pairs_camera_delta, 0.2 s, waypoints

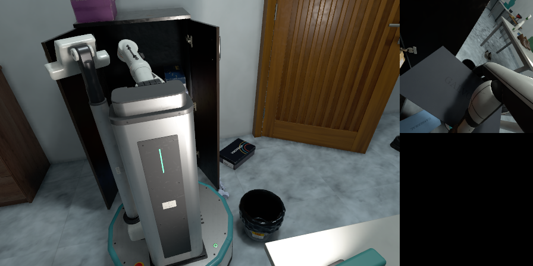R -234 -156 1275, -12 79 60, 96 25 -15, 136, tips 22 -26 169, 30 152 172, 6 150 178, -18 148 173, -40 147 146. Base. Camera 1315, -5 -83 -56

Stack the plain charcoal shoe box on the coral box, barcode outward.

position x=-28 y=-7 z=+6 rotation rx=-0.3 ry=-5.4 rz=-3.7 thumb thumb_x=-4 thumb_y=+14 thumb_z=+3 index index_x=+1 index_y=-6 index_z=+2 middle middle_x=+0 middle_y=-15 middle_z=+1 ring ring_x=+1 ring_y=-4 ring_z=+1 little little_x=+1 little_y=-3 little_z=+2 | base forward=+0 left=+0 turn_left=+0.0
